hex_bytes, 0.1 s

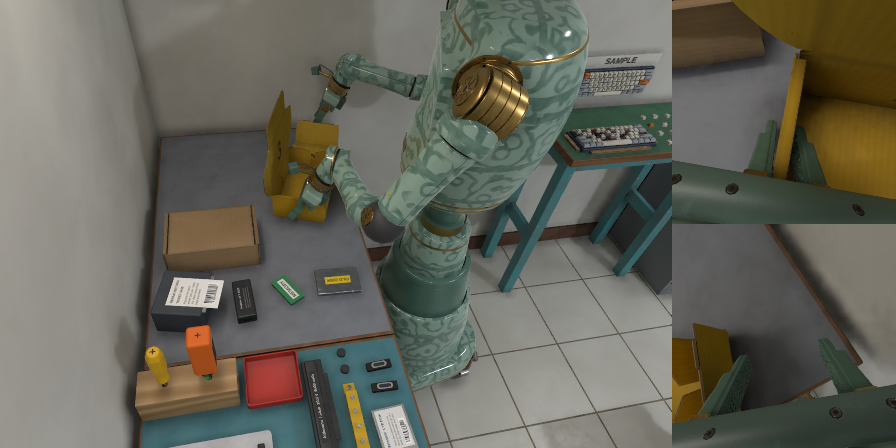R -10 914 1346, -47 88 -8, 13 16 98, 74. L -61 964 967, -53 85 -4, 14 14 98, 17. Base. Camera 990, 4 72 69, 100 -6 0

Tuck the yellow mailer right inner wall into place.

8087ED7FD80080080054E800800800800800800DA5800800800
